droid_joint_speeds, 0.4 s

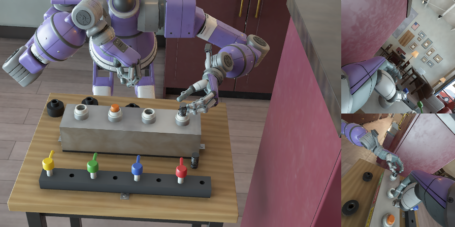R joints 117 23 -43 106 86 -98 11, 473 1 1039, 0 0 -100, 41 91 0, 5, tips 15 37 124, 24 57 125, 6 57 125, -10 40 66. L joints 37 66 -2 137 33 -31 119, 518 170 989, 44 -88 -19, -90 -44 -6, 35, tips 15 -22 125, 24 -72 126, 6 -72 125, -10 -41 61. Torso joints 286. Base. Camera 1550 -22 1789, -77 11 -63, 10 99 5

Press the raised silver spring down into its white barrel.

[0.00, 0.00, 0.00, 0.00, 0.00, 0.00, 0.00, 0.94, 0.000, 0.000, 0.000, 0.000, 0.000, 0.000, 0.000, 0.000, 0.000, 0.000, 0.000, 0.000, 1.45, 0.09, -0.69, -0.32, 1.45, -0.92, -1.34, 0.61, 0.000, 0.000, 0.000, 0.000, 0.000, 0.000, 0.003, -0.001, 0.000, -0.001, -0.001, 0.005, -0.001, 0.000, 0.000, 0.000]
